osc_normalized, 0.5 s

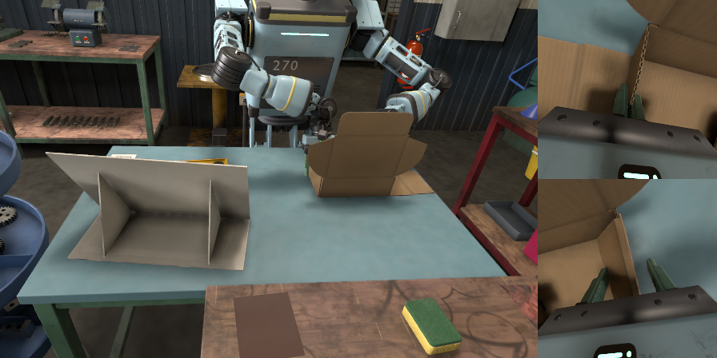R 450 2 51, 31 -4 -95, -8 -100 2, 65. L 473 227 18, 40 -2 -91, -5 -100 0, 3. Base. Camera 1365 -362 627, -83 18 -53, 18 98 6

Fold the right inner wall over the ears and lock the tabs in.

[0.028, -0.043, -0.077, -0.180, -0.319, -0.075, 0.12, 0.001, 0.000, -0.007, -0.001, 0.007, -0.011, 0.70, 0.000, 0.000, 0.000]
